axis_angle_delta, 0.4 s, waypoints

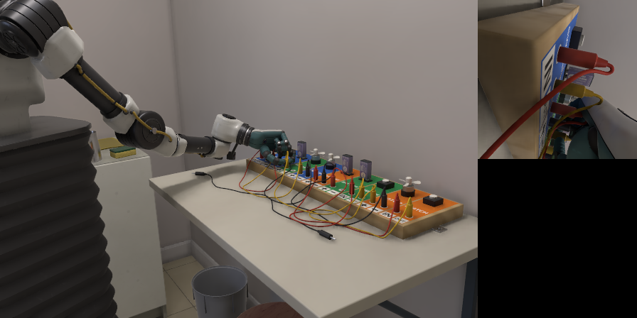R 569 -409 903, -31 -82 -47, 92 -38 7, 0, tips 13 37 106, 18 56 109, 7 45 62, -11 43 56, -22 42 51. Base. Camera -428 -1030 1261, 75 60 -28, 62 -79 -5

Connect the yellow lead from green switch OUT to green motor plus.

position: 0.5 1.6 2.1; rotation: 0.93 0.19 0.32 3.5; gripper: 1.1; thumb: 0.4 -0.8 0.1; index: -0.1 1.0 -0.1; middle: -0.1 0.0 1.0; ring: 0.1 -0.3 1.0; little: 0.1 -0.2 0.8
base: 0.0 0.0 0.0
